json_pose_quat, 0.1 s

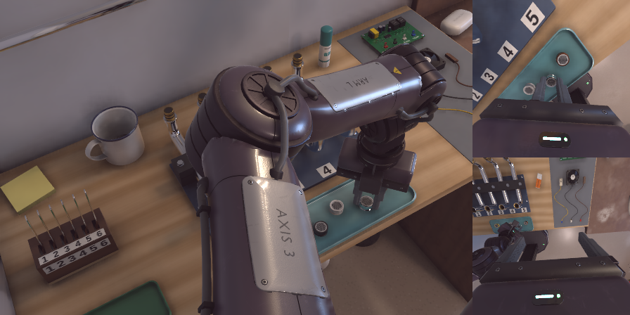R 500 -356 1177, 0 0 -100, 0 -100 0, 110. L 428 -144 844, 0 0 -100, -76 -65 0, 21. Camera 87 242 1573, 57 -25 -78, -47 -88 -6
{"right": {"position": [0.500, -0.356, 1.177], "rotation": [0.001, -1.000, 0.000, 0.001], "gripper": 0.110}, "left": {"position": [0.428, -0.144, 0.844], "rotation": [0.001, 0.909, -0.417, -0.002], "gripper": 0.021}}

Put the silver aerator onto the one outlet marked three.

{"right": {"position": [0.501, -0.356, 1.177], "rotation": [0.001, -1.000, 0.000, 0.000]}, "left": {"position": [0.430, -0.143, 0.852], "rotation": [0.001, 0.909, -0.417, -0.001], "gripper": 0.000}}
